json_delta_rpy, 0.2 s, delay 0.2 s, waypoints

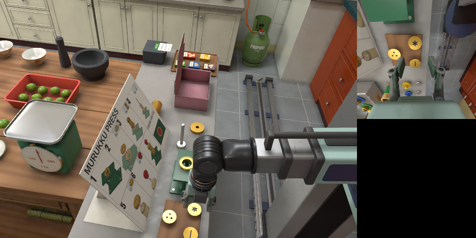R 100 -533 98, 0 0 -100, 0 100 0, 56. Base. Camera 506 -571 826, -71 -6 -70, -14 99 5

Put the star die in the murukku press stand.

{"arm": {"position": {"x": -16.8, "y": -2.8, "z": -18.1}}}
